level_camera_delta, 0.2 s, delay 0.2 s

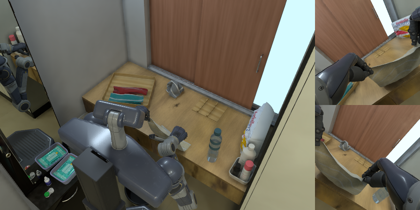R 91 1238 962, 11 90 42, 46 -42 78, 0, tips 15 43 125, 25 49 125, 5 53 126, -13 47 122, -28 49 110. L -72 1226 1080, 37 90 22, -64 42 -65, 0, tips 14 -49 123, 25 -45 124, 3 -50 127, -11 -46 120, -28 -49 109. Base. Camera 2235, -1 72 70, 100 1 0

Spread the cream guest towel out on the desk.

R500494500498500501500t503527488i494485494m500490495l500500500 L500494500499500501500t503481491i495508496m501510495l500500500 B500500500
